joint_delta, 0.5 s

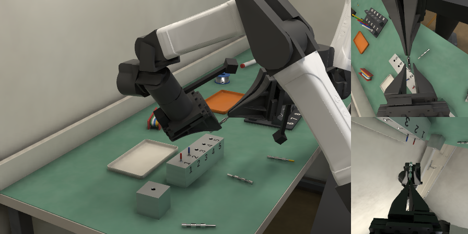R joints 58 19 141 -70 111 -13, 371 68 958, 80 60 1, -59 78 -22, 3. L joints 13 38 76 73 53 49, 403 89 939, -22 -56 -80, -65 69 -31, 18. Camera 87 997 1354, 38 -84 -39, -91 -41 -1

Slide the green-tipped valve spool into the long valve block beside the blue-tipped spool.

R490500478535489505497 L498504481517499497506
